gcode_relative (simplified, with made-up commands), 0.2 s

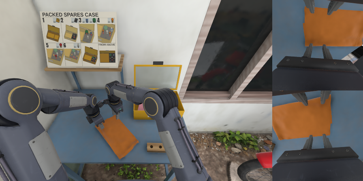R 513 134 77, -6 5 -100, 78 63 -2, 34. L 444 219 75, 4 -7 -100, -78 -63 1, 34. Base. Head 0 41. Camera 57 1 697, 75 0 -66, 0 -100 0

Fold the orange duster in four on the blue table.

T1 G91 G1 X16.9 Y14.5 Z-3.0 A-1.0 B1.1 C0.2 S34.2
T2 G91 G1 X17.0 Y14.1 Z-3.5 A-1.0 B1.1 C-0.5 S34.4
